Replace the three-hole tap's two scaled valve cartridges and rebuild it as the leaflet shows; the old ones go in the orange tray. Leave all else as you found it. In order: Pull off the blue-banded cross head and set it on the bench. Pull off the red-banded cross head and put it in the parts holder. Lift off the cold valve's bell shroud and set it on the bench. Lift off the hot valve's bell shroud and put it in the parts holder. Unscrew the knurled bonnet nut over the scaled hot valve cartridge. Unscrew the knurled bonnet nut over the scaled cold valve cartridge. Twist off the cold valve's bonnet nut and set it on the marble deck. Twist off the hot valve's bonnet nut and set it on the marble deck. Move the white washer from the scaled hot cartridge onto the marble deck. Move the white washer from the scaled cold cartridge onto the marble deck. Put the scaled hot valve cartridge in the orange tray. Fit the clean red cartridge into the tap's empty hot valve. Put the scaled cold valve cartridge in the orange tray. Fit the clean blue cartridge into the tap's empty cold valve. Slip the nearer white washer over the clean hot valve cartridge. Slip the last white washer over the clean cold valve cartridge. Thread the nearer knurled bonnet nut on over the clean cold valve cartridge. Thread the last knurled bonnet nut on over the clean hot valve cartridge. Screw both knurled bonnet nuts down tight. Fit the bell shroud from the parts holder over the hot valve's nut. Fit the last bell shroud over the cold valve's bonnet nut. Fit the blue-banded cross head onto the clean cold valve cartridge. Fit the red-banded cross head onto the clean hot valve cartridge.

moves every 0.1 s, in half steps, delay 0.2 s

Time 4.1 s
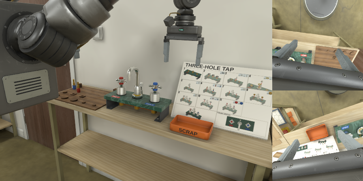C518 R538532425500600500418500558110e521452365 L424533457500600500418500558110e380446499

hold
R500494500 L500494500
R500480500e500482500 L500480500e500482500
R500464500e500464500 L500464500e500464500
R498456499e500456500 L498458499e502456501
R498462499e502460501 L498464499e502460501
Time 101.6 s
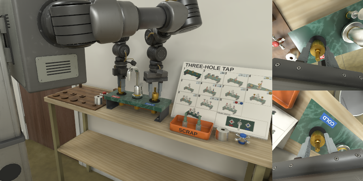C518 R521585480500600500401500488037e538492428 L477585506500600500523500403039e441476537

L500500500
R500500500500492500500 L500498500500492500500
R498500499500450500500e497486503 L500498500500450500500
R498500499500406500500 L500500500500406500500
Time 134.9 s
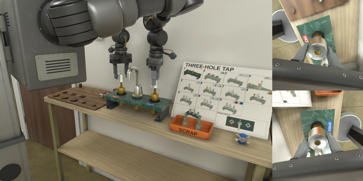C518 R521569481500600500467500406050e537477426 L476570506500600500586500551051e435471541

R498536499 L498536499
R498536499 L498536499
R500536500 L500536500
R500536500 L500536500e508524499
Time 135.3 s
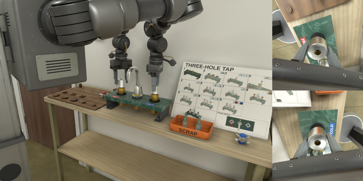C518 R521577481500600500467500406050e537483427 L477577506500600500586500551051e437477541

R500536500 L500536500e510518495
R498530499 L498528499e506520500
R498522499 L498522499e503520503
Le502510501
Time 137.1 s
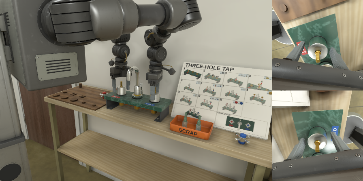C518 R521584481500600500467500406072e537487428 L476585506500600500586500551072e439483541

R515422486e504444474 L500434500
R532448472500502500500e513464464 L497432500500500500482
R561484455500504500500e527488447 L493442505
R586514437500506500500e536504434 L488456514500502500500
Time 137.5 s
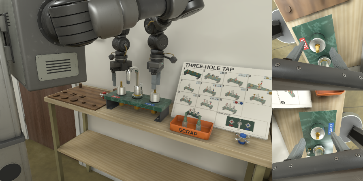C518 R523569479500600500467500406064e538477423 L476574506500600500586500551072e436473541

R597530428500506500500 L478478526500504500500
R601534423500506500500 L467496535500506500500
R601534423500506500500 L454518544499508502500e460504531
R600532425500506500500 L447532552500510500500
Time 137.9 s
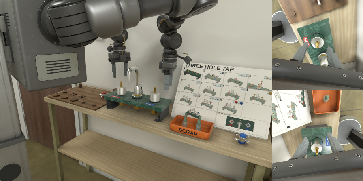C518 R543572464500600500463500407054e546479408 L472566510501600500587499549054e429469545

R600532425500506500500 L443538556500510500500
R601532423500506500500e516516445 L442540558500510500500
R601532423500506500500 L440540560502510501500
R602532422500506497500e512532455 L442538558502510501500
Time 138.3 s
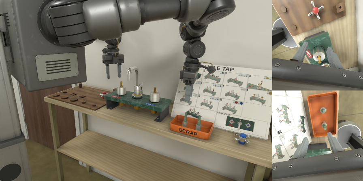C518 R561578450499600500459500409054e551484394 L462573520500600500590500543054e418473554

R602534422500506497500e511544460 L448538550500508500500
R601534423500506500500e508540472 L458538543500506500500
R598532426500506500500e505540485 L471542530500506500500e465540522
R592530431500506497500e503540500 L483546520e478552516
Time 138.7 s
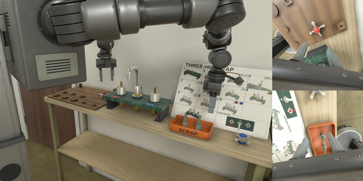C518 R585586432499600500455500411054e553491386 L450582532500600500593500537054e407479561

R578528441500506497500 L492546509e495548509
R562522456 L497538503
R535520475500502500500 L500526500
R516522488e498532517 L500516500
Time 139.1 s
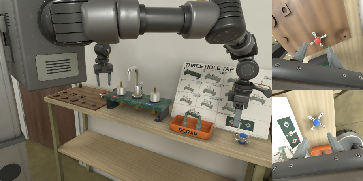C518 R600592420500600500452500412054e553498387 L448590535500600500594500535054e405488563

R504514498e499522507 L498508499
hold
hold
L500498500
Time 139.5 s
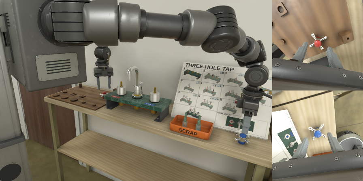C518 R604595418499600500451500413054e553503390 L448593535500600500594500535054e405490563

hold
hold
R498514499 L500514500
R498530499 L502530501
R498548499 L502548501
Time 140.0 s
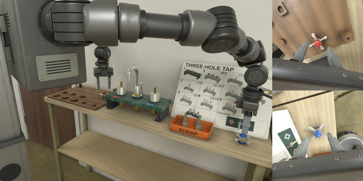C518 R604596418500600500451500413054e553503390 L448594535500600500594500535054e405490563

R502552501 L502552501
R500544500 L500544500
R500528500 L500528500
R498512499 L498514499
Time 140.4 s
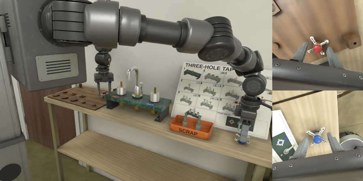C518 R604606418499600500451500413054e552511393 L448604535500600500594500535054e407498563

hold
hold
R502500501498500499460 L500498500500500500460
R502500501498500499460 L500498500500500500460
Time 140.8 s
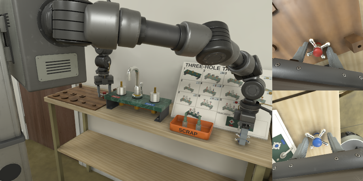C518 R603607418500600500451500413054e552512393 L448606535500600500594500535054e407499563

R500500500500500500460 L500500500500500500460
R498498499500500500465 L500500500500500500460
L500500500500500500490
L500500500500500500490
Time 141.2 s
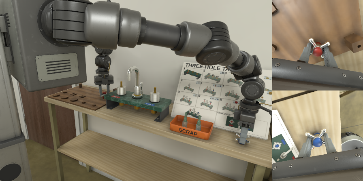C518 R603607418500600500451500413033e551512393 L448605535500600500594500535034e407499563

L500500500500500500490
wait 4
R500484500 L500490500
R499466502 L500478500
R495442503 L501458498
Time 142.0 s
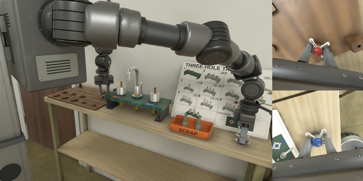C518 R603607418500600500451500413033e552511393 L448605535500600500594500535033e407499563

R484430510502496501500 L501440496e500454497
R459434528502490501500 L512428484500502500500e508444494
R434450549500482500500 L525428471e527446484
R417460563500478500500 L540430460500504500500
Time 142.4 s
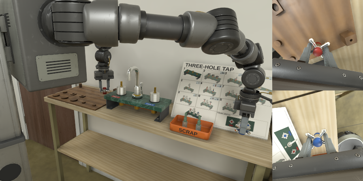C518 R600594421500600500454500411033e553501387 L449594534500600500594500535033e407490562

R407462570499474502500 L548430454500504500500
R403462572500474503500 L548432451500504500500
R400460575502474501500 L549430450500504500500
R400460572500474500500 L547430448500504500500
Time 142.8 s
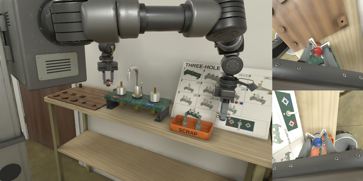C518 R581586435500600500470500405033e554493385 L458579525500600500595500532033e416480557

R400460575500472500500e489468549 L547430448500504500500
R402462574499472502500e484456558 L546434453500504500500e538446456
R400460575500474503500e479452567 L544438456500504500500
R402460574500474503500 L536446462500504500500
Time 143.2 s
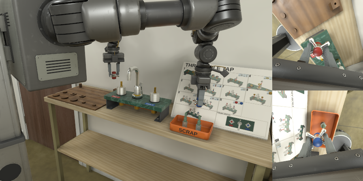C518 R561578450501600500489500401033e551487394 L468565514500600500596500530033e425470549

R402460574500474500500 L530456468
R403462572500474500500 L524472476500502500500
R403460575500474500500e457454580 L519488482
R413464567499476502500e454452574 L510514488
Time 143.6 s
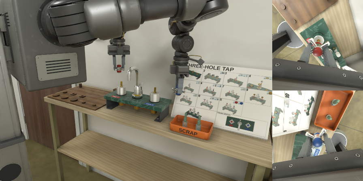C518 R541570465501600500508500400033e546480408 L475556507500600501596500528033e430463542

R420468558499478502500e458466564 L505534494498502499500
R437482546502484501500e468486549 L503542497
R454494534502488501500 L501540498500500500500
R476508519500492500500 L501530498
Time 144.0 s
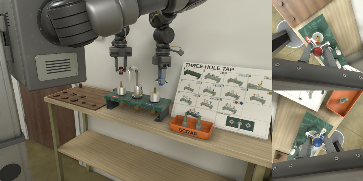C518 R524564478500600500524500403033e537472422 L476561506500600500596500527033e433467541

R489514506 L501518498
R496512502 L500506500
hold
hold
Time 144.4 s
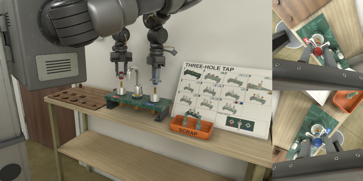C518 R521566480500600500527500404033e536474426 L477566506500600500596500527033e434471541

hold
R501508498 L500508497
R501518498 L500518497
R500528500 L500528500
R500530500 L500530500
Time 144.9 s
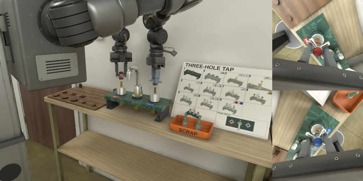C518 R521567480500600500527500404033e536475426 L476567505500600500596500527033e435472541

R500526500 L500526500
R500518500 L498518499
hold
hold
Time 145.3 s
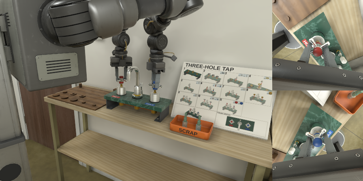C518 R521573481500600500527500404033e536479427 L477573506500600500596500527033e436476542

R498502499500500500521 L498502499500500500521
hold
hold
hold
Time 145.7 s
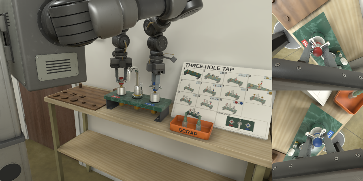C518 R521574481500600500527500404038e537479427 L477573506501600501596499527034e436476542

hold
R500498500
R500496500 L500496500
R500484500 L500484500
R500468500 L500468500
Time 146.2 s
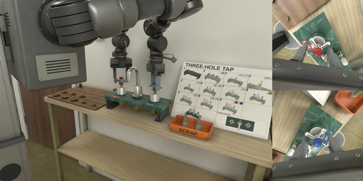C518 R521574480500600500527500404054e537479427 L477574505500600500596500527054e436476542

R498440499 L497442500
R501420493500500500526 L493420499500500500526e477440496
R507420474 L475420492e469436499
R511434451e510446445 L451434484
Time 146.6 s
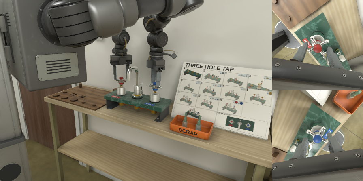C518 R521565481500600500527500404054e536472424 L476565506500600500596500527054e433468542

R519446429e513438427 L430446479
R521456418e515446418 L419456477
R519464424e517464422 L425464477
R515470437e515478434 L436472482
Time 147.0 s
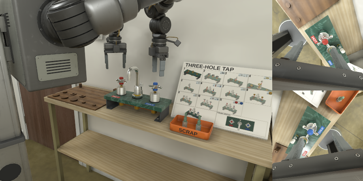C518 R524552469501600500527500404080e539460411 L466552502501600501596499527080e424458543

R511480457e510486455 L458480487
R507488477 L475490492
R504496490 L489496498
R501498498
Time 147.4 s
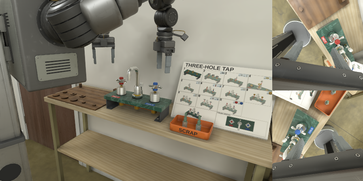C518 R527546457500600500527500404080e541457400 L454546499501600501596499527080e419454544

hold
hold
hold
hold
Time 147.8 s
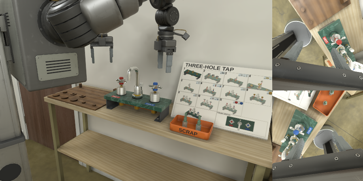C518 R527546457500600500527500404080e541457400 L453546499500600500596500527080e419454545

hold
hold
hold
hold
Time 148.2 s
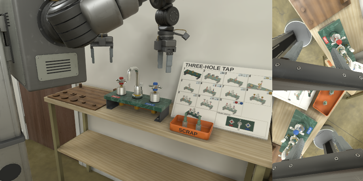C518 R527546457500600500527500404080e541457400 L453546499500600500596500527080e419454545

hold
hold
hold
hold
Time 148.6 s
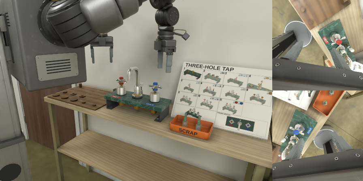C518 R527546457500600500527500404080e541457400 L453546499500600500596500527080e419454544

done
